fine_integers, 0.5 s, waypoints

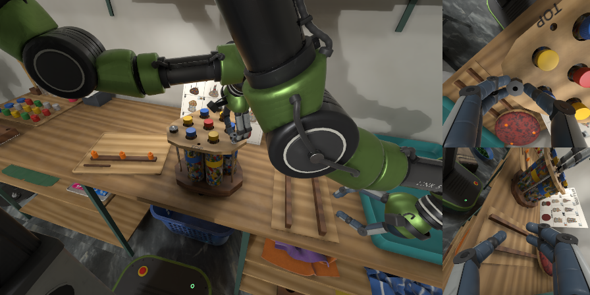R 231 -566 178, 41 74 -54, 63 19 75, 32, tips 0 -25 145, 12 24 147, -12 24 147. L 356 -264 250, -1 -2 -100, 70 71 -2, 20, tips 0 20 145, 12 -18 146, -12 -18 146. Base. Camera -124 -343 604, 74 18 -64, 24 -97 0
23142,-56567,17764,12984,24156,15070,3179,0,-2488,14538,1152,2435,14677,-1151,2367,14700,35566,-26407,25026,-11889,-29024,344,2017,0,1957,14503,1151,-1763,14596,-1152,-1778,14610,0,0,0

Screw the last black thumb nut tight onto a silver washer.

23137,-56573,17770,12972,24145,15086,3142,0,-2445,14556,1151,2446,14672,-1152,2357,14705,35604,-26378,23976,-11893,-29025,349,487,0,344,13924,1151,-399,14110,-1151,-315,14027,-1,2,2
